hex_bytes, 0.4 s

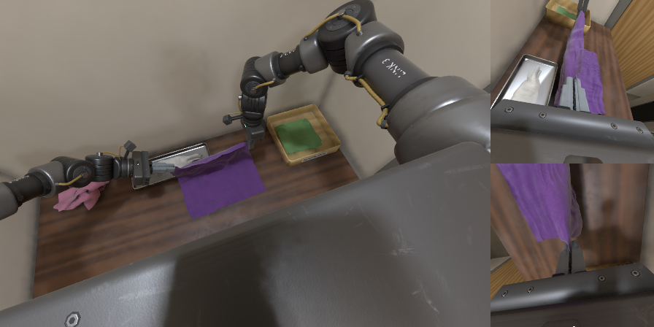R 20 690 436, -3 99 -15, -33 13 93, 2. L -262 680 334, 85 48 23, 33 -13 -93, 2. Base. Camera 821, 0 89 46, 100 0 0

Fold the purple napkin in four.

7D96CF8717218147FBF9079796F85584E8138AAF96800800800
